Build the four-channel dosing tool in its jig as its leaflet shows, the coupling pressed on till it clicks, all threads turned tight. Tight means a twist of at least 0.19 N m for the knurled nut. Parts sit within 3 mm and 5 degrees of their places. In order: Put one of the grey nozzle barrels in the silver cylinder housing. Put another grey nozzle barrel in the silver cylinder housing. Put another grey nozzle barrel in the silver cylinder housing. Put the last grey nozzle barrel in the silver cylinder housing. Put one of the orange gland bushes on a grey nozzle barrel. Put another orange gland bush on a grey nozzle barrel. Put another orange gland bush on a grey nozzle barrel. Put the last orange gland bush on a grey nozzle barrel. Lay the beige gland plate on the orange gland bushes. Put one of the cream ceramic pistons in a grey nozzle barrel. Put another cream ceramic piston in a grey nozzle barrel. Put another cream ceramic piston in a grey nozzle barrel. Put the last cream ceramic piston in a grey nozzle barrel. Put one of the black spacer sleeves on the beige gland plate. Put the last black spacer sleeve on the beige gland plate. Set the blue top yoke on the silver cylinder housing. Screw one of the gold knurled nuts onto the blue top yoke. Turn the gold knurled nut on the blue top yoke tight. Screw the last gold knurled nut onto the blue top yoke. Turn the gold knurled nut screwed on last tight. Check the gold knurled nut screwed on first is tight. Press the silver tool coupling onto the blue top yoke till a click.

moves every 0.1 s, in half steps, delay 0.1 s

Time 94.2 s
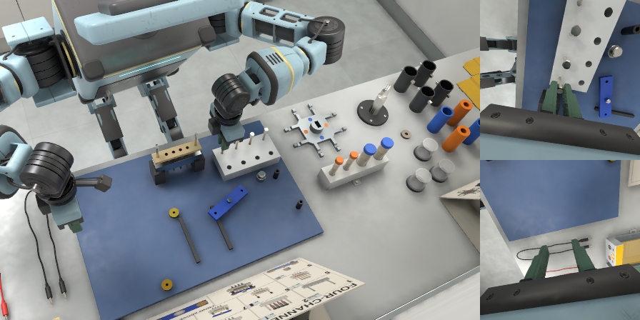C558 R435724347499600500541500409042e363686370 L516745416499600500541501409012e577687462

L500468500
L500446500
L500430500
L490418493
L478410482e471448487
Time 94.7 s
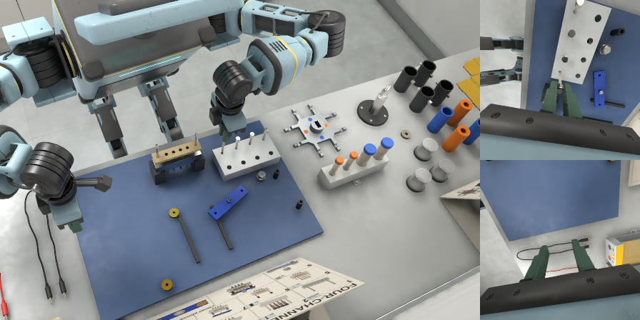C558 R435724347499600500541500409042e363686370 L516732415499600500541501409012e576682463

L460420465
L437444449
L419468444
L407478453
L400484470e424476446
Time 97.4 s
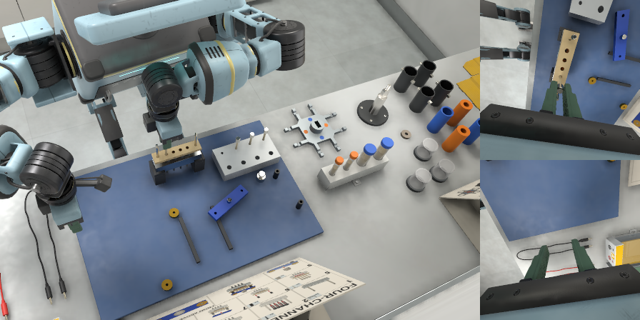C558 R435724347499600500541500409042e363686370 L479727401500600500541500409012e546673439

L500538500
L500518500
L500506500
hold
hold
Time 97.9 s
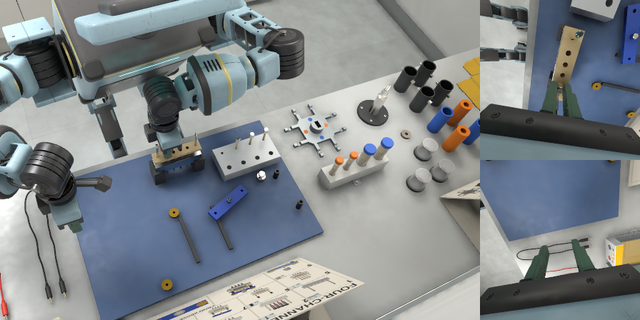C558 R435724347499600500541500409042e363686370 L479735401500600500541500409012e547677437

L500502500500500500514
hold
hold
hold
L502488501
L505466503
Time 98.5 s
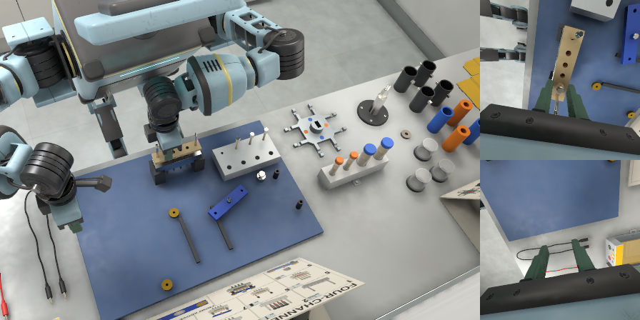C558 R435724347499600500541500409042e363686370 L479736401500600500541500409026e547677437

L525446509e516470525
L551434520
L576442531
L591464537
L600484542
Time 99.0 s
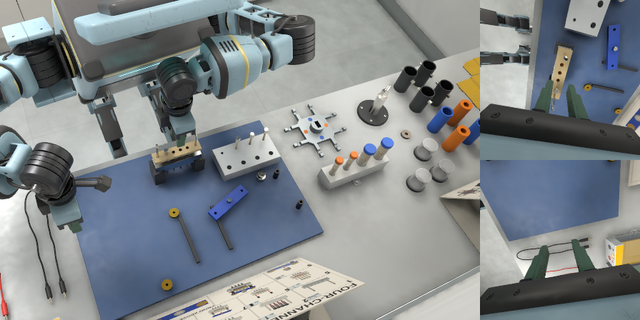C558 R435724347499600500541500409042e363686370 L488723405500600500541500409026e554671445

L602494542500502500500e577510577
L600506542
L598520541
L588544535
L570568526
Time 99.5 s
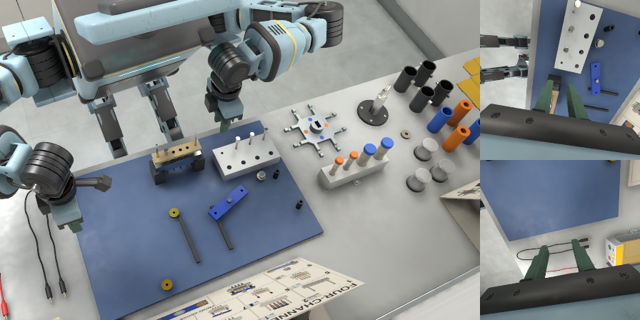C558 R435724347499600500541500409042e363686370 L515722416499600499541500409026e575676465

L543576516e530538534
L519564508
L505542503
hold
L500504500
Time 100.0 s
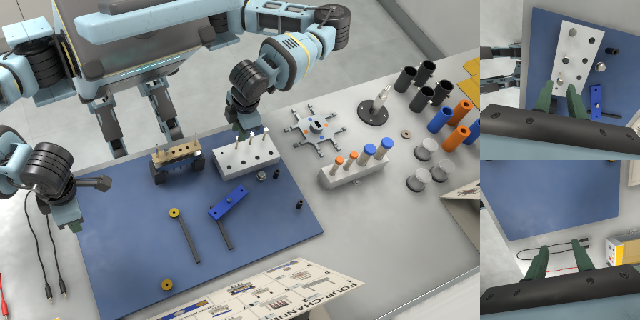C558 R435724347499600500541500409042e363686370 L526738420499600500540500409026e582685473

hold
hold
L500512500
L498522499
L498528499
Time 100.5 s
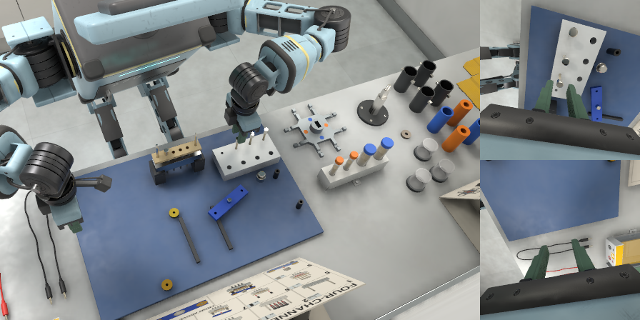C558 R435724347499600500541500409042e363686370 L526741420499600500541500409026e582686473

L498524499
L500514500
L500504500
hold
hold
L500500500500498500483
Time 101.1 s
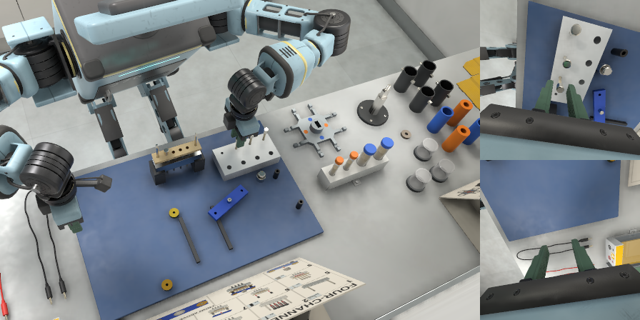C558 R435724347499600500541500409042e363686370 L525745420499600500541500409026e583689472

hold
hold
hold
L500496500
L500480500
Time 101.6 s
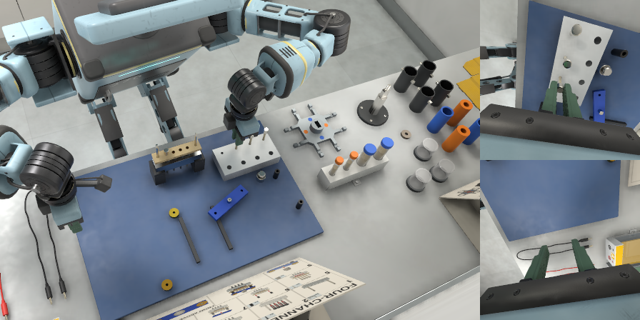C558 R435724347499600500541500409042e363686370 L525745420499600500541500409012e583689472

L500462500
L500444500
L496434498
L482424484e479456484
L464424470502500501500e465452463
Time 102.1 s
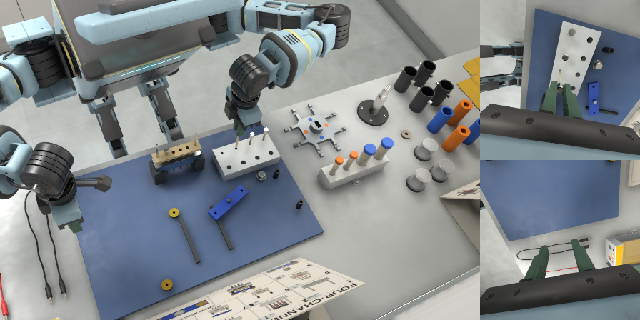C558 R435724347499600500541500409042e363686370 L525731419499600499541500409012e582684472

L446438456e453458444
L432456448e443466432
L422466450e439470432
L417468456e436472437
L411468467e432470444
